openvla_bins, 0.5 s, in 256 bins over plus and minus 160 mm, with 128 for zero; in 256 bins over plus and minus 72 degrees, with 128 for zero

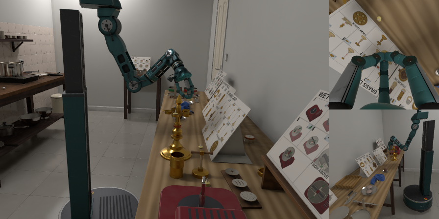R 129 -71 1312, 32 94 14, -20 -8 98, 1, tips 0 -7 152, 6 4 151, -10 6 152. Base. Camera 535, 4 -96 -26

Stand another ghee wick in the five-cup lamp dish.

126 123 97 130 134 137 0 128 128 128 128 128 128 128 128 128 128 128 128
